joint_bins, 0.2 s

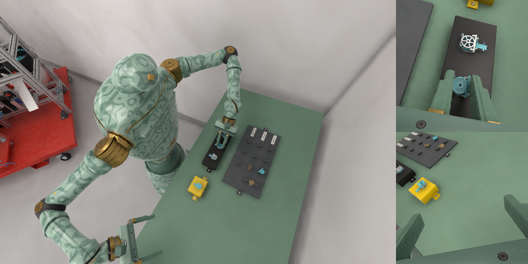R joints -51 55 73 123 144 -77 154, 349 -424 171, 58 60 -55, 69 -72 -5, 110. L joints 102 48 -110 118 -84 43 -49, 419 68 58, -4 -66 -75, -100 7 0, 22. Torso joints 275. Base. Camera 565 -361 916, -29 45 -85, 91 42 -8

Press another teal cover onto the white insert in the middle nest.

128 129 128 128 128 128 128 255 124 127 127 126 127 125 126 0 128 128 128 128
